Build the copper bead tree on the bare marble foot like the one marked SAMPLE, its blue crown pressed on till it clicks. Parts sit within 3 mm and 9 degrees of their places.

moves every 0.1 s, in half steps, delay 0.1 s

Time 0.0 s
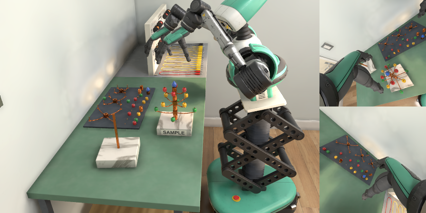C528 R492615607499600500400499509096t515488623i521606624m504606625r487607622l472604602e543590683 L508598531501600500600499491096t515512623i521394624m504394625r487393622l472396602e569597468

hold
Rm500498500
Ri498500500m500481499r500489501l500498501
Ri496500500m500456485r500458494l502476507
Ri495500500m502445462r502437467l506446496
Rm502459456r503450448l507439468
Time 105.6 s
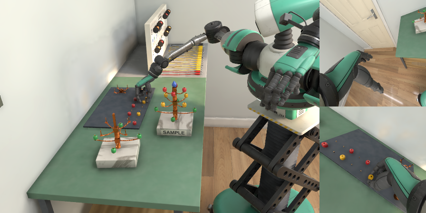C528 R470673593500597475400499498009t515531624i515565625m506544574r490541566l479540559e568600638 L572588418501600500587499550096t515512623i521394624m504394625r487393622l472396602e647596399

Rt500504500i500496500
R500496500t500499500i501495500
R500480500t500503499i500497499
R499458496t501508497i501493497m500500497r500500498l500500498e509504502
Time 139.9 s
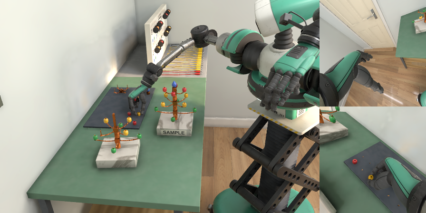C528 R464673562504597475402499481005t515531625i516559626m507543574r490540566l479539559e549603631 L572588418501600500587499550096t515512623i521394624m504394625r487393622l472396602e647596399

R501458498m500500497r500500497
R496442485m500500497r500500497l501501498
R488434466m500500497l500500498
R481434441m500500497r500500497l500500498
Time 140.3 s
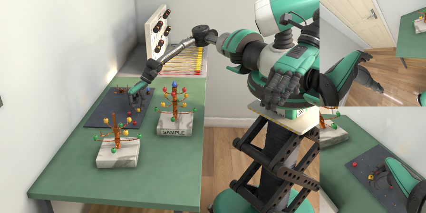C528 R464667562504597475402499481004t515532624i516559625m507544571r490540562l479539556e550602632 L572588418501600500587499550096t515512623i521394624m504394625r487393622l472396602e647596399

R474442424m500500497r500500497l500500498
R469448415
R471450413m500500497r500501498l500501498
R471450413
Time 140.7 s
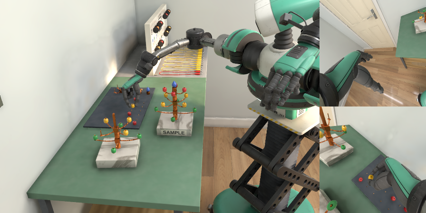C528 R460654548504597475402499481004t515532624i516559625m507544567r490540559l479540553e539605625 L572588418501600500587499550096t515512623i521394624m504394625r487393622l472396602e647596399

R471452413
R471452413m500501498r499501499l500501499e438498430
R471454413e444492427
R470454411
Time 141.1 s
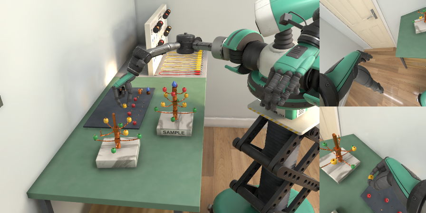C528 R453642526505597475402500481005t515532624i516559625m507544564r490541557l478541552e526606611 L572588418501600500587499550096t515512623i521394624m504394625r487393622l472396602e647596399

R472460408i502488496r500501499
R471468406
R469478405
R468486403
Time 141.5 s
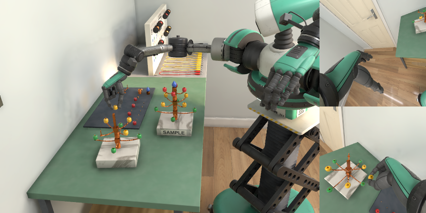C528 R446634506505597475402500481005t515532624i516559625m507545563r490542556l478542551e515604593 L572588418501600500587499550096t515512623i521394624m504394625r487393622l472396602e647596399

R469494405501502502500
R471500413
R475506426
R482514453
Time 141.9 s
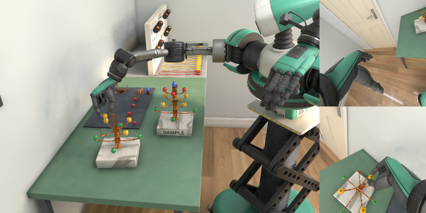C528 R440632488505597475402500481005t515532624i516559625m507545563r490542556l478542551e511603571 L572588418501600500587499550096t515512623i521394624m504394625r487393622l472396602e647596399

R491518476
R496512493
hold
R500500500
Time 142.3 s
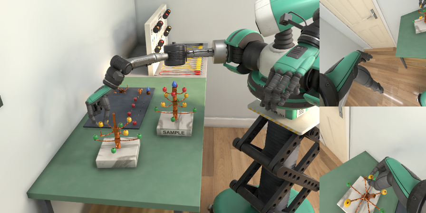C528 R437635479504597475402499481005t515532624i516559625m507545563r490542556l478542551e511603563 L572588418501600500587499550096t515512623i521394624m504394625r487393622l472396602e647596399

hold
hold
hold
hold
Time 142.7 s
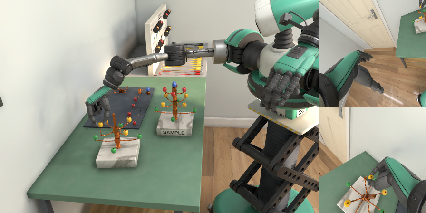C528 R437635479504597475402499481005t515532624i516559625m507545563r490542556l478542551e511603563 L572588418501600500587499550096t515512623i521394624m504394625r487393622l472396602e647596399

hold
R501500487
R501500475
R502502479
R500504494
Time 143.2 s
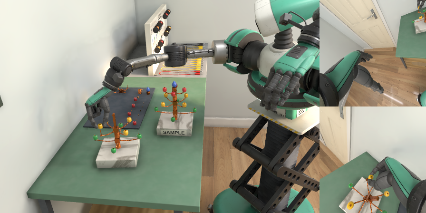C528 R437635475504597475402499481005t515532624i516559625m507545563r490542556l478542551e511603560 L572588418501600500587499550096t515512623i521394624m504394625r487393622l472396602e647596399

R499504502
R499506502
R501508502
R502508499
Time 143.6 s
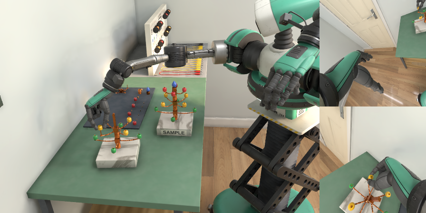C528 R437636475504597475402499481005t515532624i516559625m507545563r490542556l478542551e511603559 L572588418501600500587499550096t515512623i521394624m504394625r487393622l472396602e647596399

R500506500
R500506500
hold
R500502500
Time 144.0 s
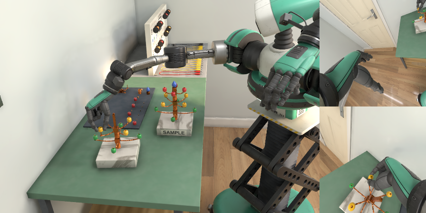C528 R437638475504597475402499481005t515532624i516559625m507545563r490542556l478542551e511604559 L572588418501600500587499550096t515512623i521394624m504394625r487393622l472396602e647596399

hold
hold
hold
R502506501
R502512501
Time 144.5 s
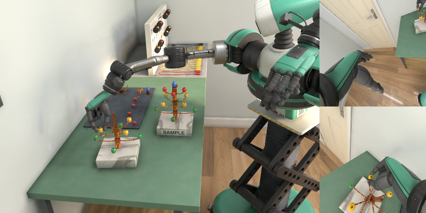C528 R437638475504597475402499481005t515532624i516559625m507545563r490542556l478542551e511604559 L572588418501600500587499550096t515512623i521394624m504394625r487393622l472396602e647596399

R500514500
R499512498
hold
hold
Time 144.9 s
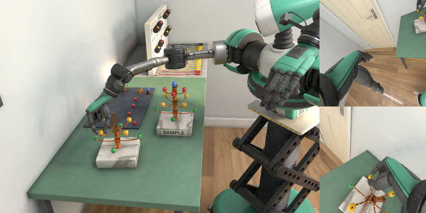C528 R437641475504597475402499481005t515532624i516559625m507545563r490542556l478542551e511605560 L572588418501600500587499550096t515512623i521394624m504394625r487393622l472396602e647596399

hold
hold
Rt502512496r500501499
R502500501
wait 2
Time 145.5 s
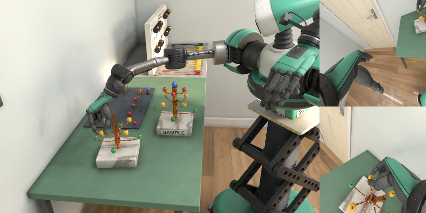C528 R437641475503597475402499481005t515532624i516559625m507545563r490543556l478542551e511606560 L572588418501600500587499550096t515512623i521394624m504394625r487393622l472396602e647596399

R501498502
hold
hold
hold
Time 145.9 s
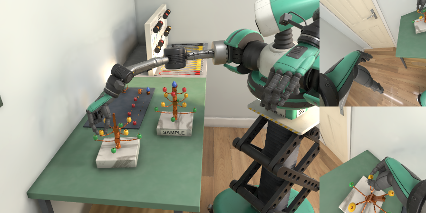C528 R437641475504597475402499481005t515532624i516559626m507545563r490543556l478542551e511606560 L572588418501600500587499550096t515512623i521394624m504394625r487393622l472396602e647596399

R499500502
hold
hold
R500498500
hold
